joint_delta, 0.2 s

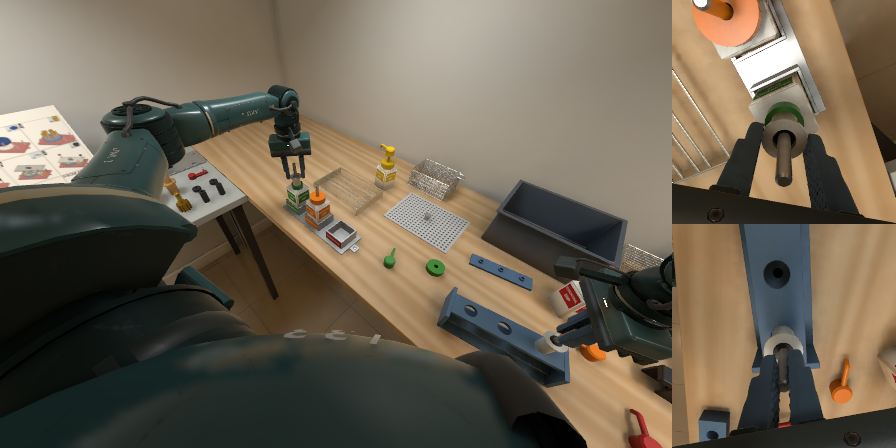R joints 94 52 -104 112 -92 79 -39, 421 -219 129, 0 0 -100, 99 15 0, 9. L joints 85 61 -89 67 -90 85 -134, 517 476 139, 0 -1 -100, -65 76 -1, 35. Torso joints 471. Base. Camera 96 44 539, 57 38 -73, 55 -83 0

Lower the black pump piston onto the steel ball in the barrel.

R492499497499492493501499 L480497498496499478498497 B500500500
